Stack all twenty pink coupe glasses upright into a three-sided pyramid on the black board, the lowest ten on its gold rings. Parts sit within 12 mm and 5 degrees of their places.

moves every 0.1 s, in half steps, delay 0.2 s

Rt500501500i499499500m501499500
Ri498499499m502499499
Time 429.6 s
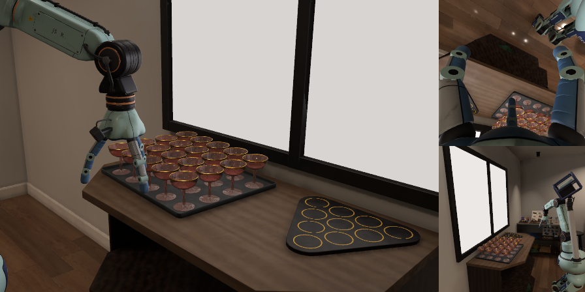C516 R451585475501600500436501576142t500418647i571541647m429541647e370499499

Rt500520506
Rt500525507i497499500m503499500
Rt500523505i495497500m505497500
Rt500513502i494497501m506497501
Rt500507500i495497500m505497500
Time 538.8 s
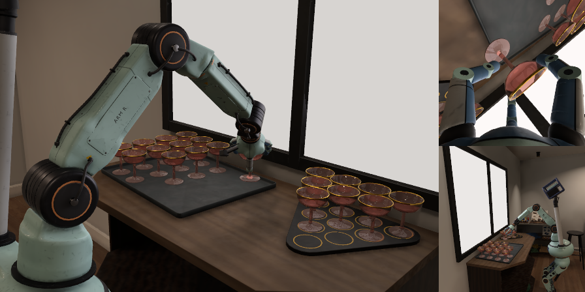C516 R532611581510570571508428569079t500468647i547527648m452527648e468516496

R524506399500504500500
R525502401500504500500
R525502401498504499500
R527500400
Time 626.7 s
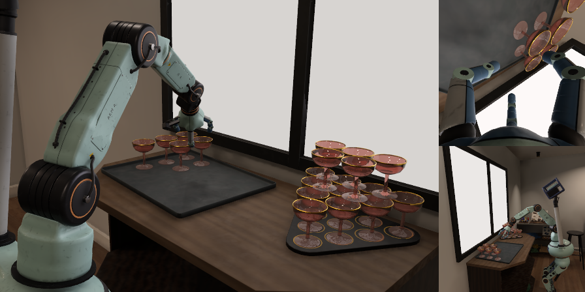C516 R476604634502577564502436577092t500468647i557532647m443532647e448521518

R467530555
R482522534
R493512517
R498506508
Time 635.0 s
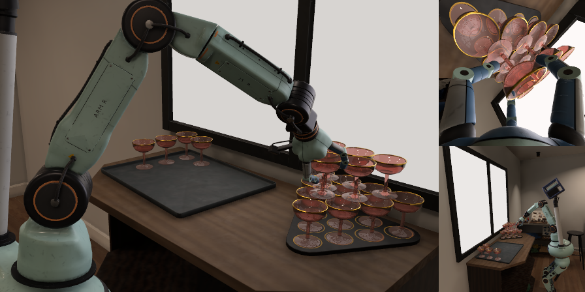C516 R569595517540576551547435560078t500468647i547527648m451526648e467508474

R503512503
R501506502
hold
hold
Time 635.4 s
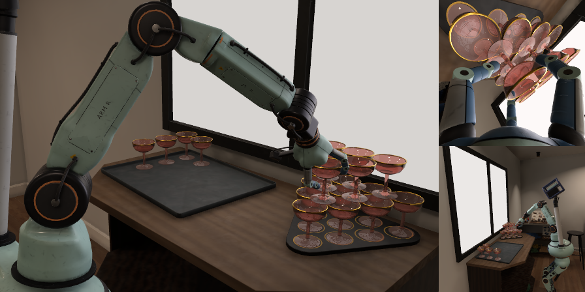C516 R570598518540576551547435560078t500468647i547527648m451527648e469509475

hold
R500502500i506504500m494504500
hold
Ri506504499m494504499
Ri506503499m494504499
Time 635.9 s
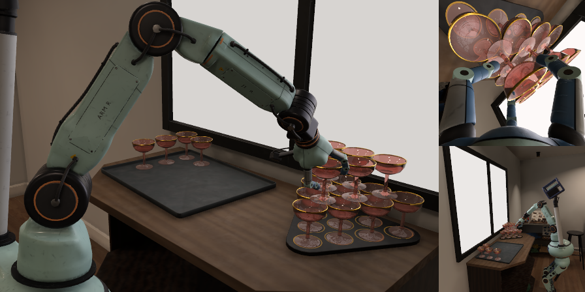C516 R569598518540576551546435560084t500468647i550529648m448529648e469509475

Ri506503499m495504499
hold
hold
Ri502501500
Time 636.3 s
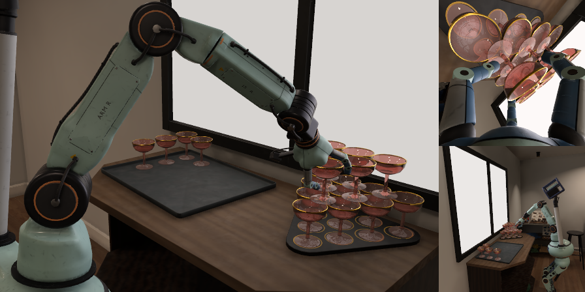C516 R569598518540576551547435560094t500468647i557533647m442533647e469509475

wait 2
R491494489
R482484476
R472464467
R465448469
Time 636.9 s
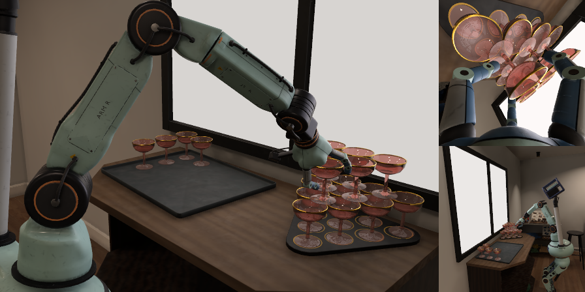C516 R568596516540576551546435560095t500468647i558534647m442534647e466508474

R454446493498500501500
R442456520495498503500
R430468546493496504500
R422482560492496506500
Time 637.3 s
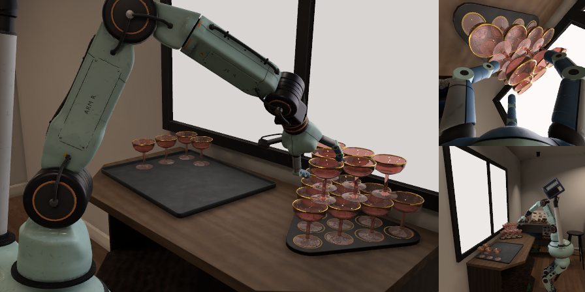C516 R556585515539577550547436562095t500468647i558534647m442534647e454502472

R419492568494494507500
R423498571494492505500
R426504574494492505500
R427508577496490505500
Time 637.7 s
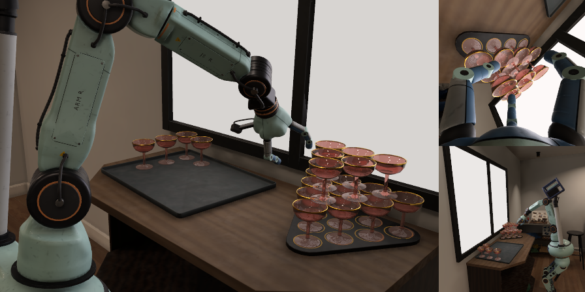C516 R538584530535581547546441567095t500468647i558534647m442534647e443498472

R425512576496488505500
R428514575497488503500
R428516575497488503500
R430518575497488503500
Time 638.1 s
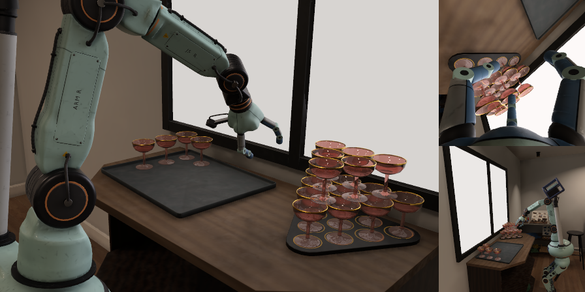C516 R523586545529583547542444571095t500468647i558534647m442534647e439497473

R429520577497488503500
R427518579498490501500
R427516579499490502500
R427516577499490502500
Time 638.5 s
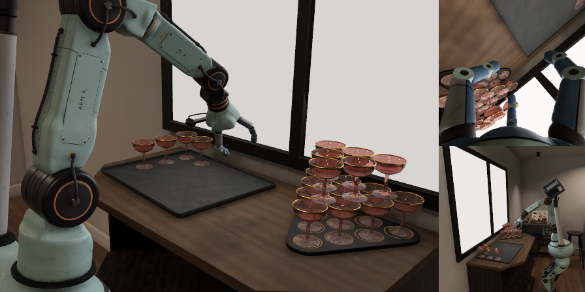C516 R508590562524585547537447576095t500468647i558534647m442534647e439498476

R427516577499490502500
R427514577501490502500
R425514576502490501500
R426512574502492501500
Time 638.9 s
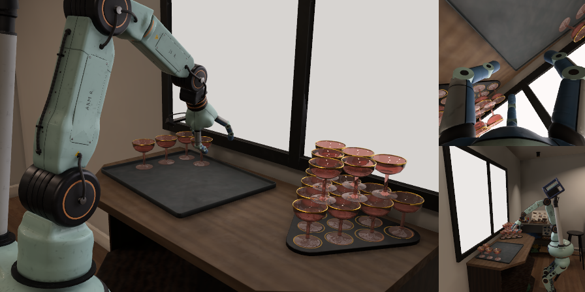C516 R489594581520585548532448579095t500468647i558534647m442534647e440500482

R425512576502492501500
R425512576502492501500
R424512575504492499500
R424510575504494499500
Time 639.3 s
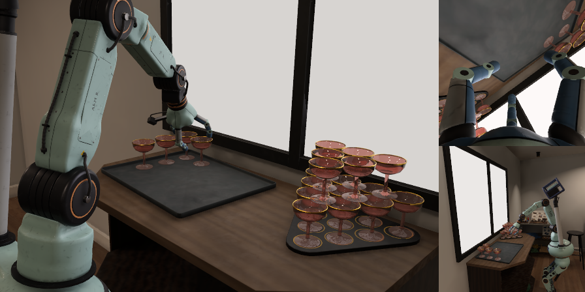C516 R475596596518585550528447580095t500468647i558534647m442534647e440503492

R425510576504494499500
R426512574504494499500
R426514574506494500500
R425514576506494500500
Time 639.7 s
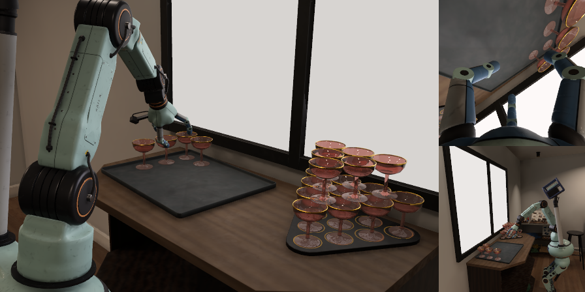C516 R456599615516583553523445580095t500468647i558534647m442534647e437507503

R427516577506496500500
R429516577506498500500
R429518577509498498500
R432522576511500497500
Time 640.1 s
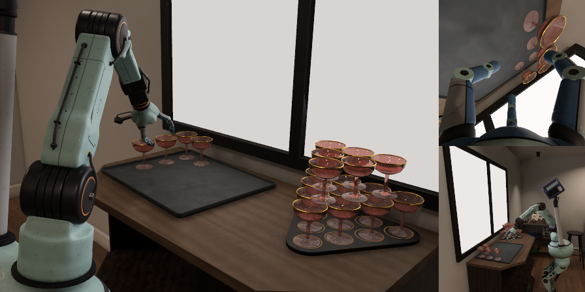C516 R442602630515582556522442579095t500468647i558534647m442534647e432515515

R439528574511502497500
R448530570509502498500
R465528554507500498500
R485524535
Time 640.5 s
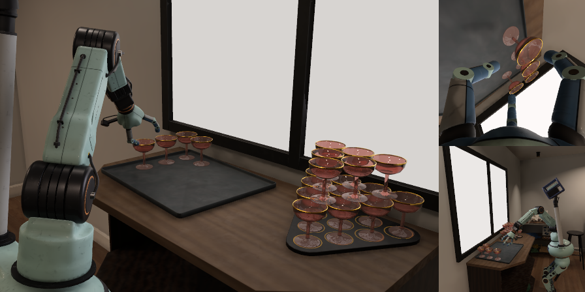C516 R428608646517578561521437575095t500468647i558533647m442534647e425526528

R497514518
R500506506502500501500
hold
hold
